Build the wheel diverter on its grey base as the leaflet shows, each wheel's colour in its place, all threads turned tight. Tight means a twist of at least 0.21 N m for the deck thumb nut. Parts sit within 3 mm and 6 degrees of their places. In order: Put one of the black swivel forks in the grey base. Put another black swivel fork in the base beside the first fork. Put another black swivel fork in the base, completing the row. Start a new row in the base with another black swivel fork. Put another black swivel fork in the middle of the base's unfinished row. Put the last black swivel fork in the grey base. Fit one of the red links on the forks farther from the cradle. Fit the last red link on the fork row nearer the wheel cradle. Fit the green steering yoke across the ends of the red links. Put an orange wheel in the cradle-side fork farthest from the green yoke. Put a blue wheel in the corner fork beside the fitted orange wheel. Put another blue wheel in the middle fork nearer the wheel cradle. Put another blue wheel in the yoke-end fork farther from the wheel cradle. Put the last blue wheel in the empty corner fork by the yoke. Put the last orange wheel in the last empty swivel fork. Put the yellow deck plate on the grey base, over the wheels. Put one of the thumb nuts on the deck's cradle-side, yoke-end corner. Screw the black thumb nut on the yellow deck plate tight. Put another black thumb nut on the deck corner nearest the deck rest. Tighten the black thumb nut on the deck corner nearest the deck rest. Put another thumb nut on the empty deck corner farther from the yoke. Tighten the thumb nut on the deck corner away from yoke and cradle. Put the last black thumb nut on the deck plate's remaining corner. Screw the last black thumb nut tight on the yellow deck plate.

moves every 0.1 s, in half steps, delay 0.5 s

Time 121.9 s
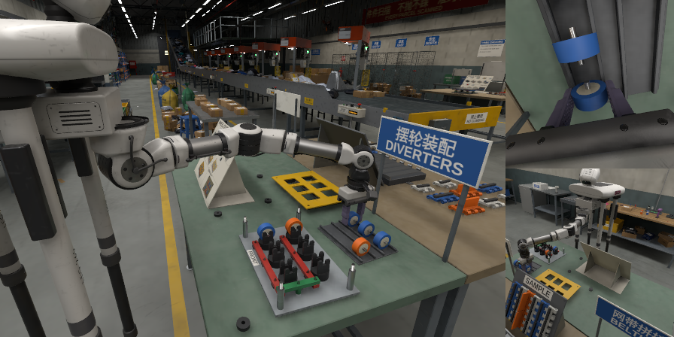C522 R580630453500600500408500461049e491560463

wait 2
R500468500
R500432500
R493394495
R480384484
R454404456500502500500
R425440433498504500500
R403474415498506500500
R397490411498506500500
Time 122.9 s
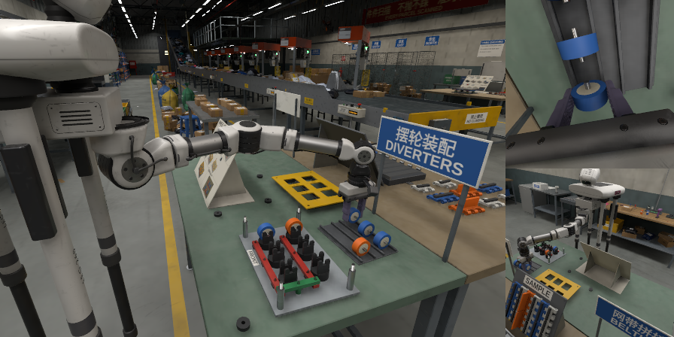C522 R580621453500600500408500461049e490554464

R395500408498506500500
R395500408498506500500
R399500409498506500500
R405502415
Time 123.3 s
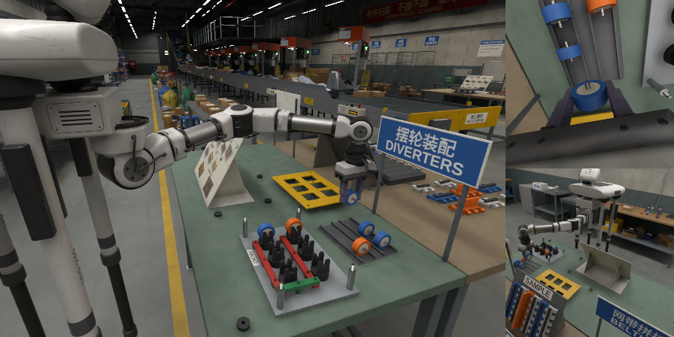C522 R569604443500600500407501463049e481544472

R423514431498504502500
R443528449
R467536471
R487532485
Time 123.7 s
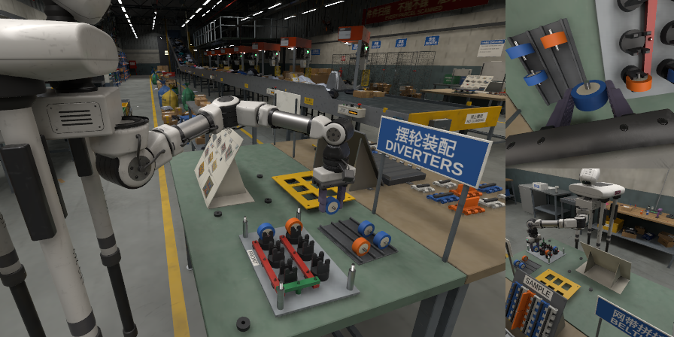C522 R548604425501600501406501467049e473539478

R498520496
hold
hold
hold
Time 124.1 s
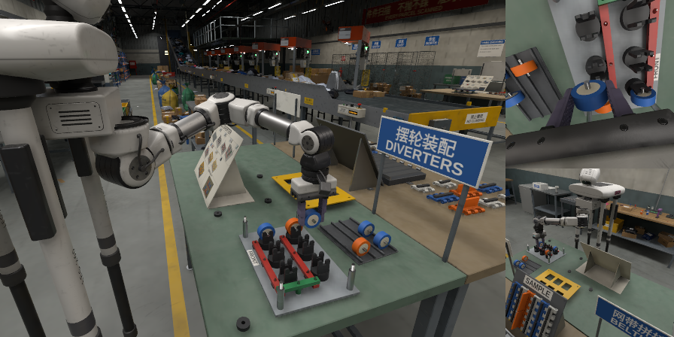C522 R533609413501600500405501469049e473539479

R500508500502502500500
R498520500
R498530498
R500532498
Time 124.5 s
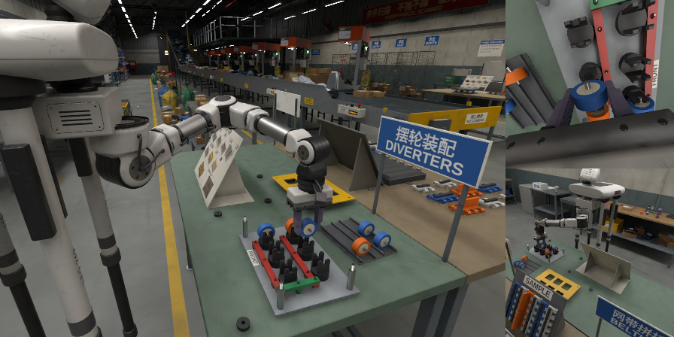C522 R533611412500600500405500469049e473541479

R500532498
R500532500
R500528500
R500524500
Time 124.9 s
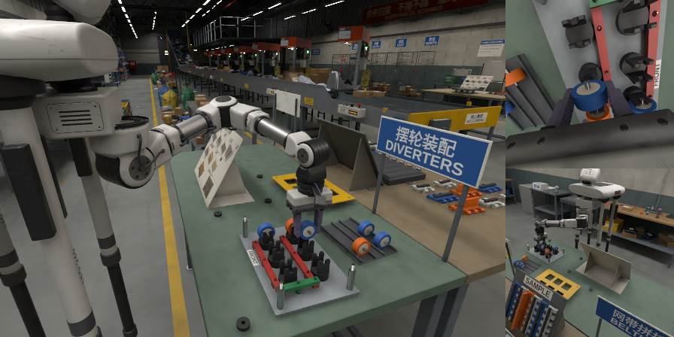C522 R533614412500600501405501470049e474542479

hold
R500504500
hold
hold
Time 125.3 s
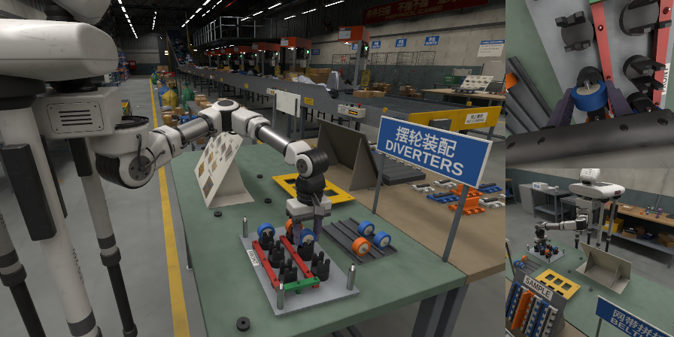C522 R533621412500600501405501470049e475545479

R500502500500500500510
hold
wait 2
R500488500
R500464500
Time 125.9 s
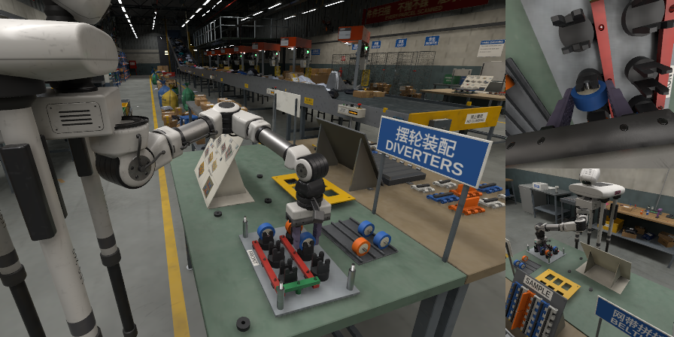C522 R533622412500600501405501470049e475546478

R502446500
R502438500
R500444502
R500458500
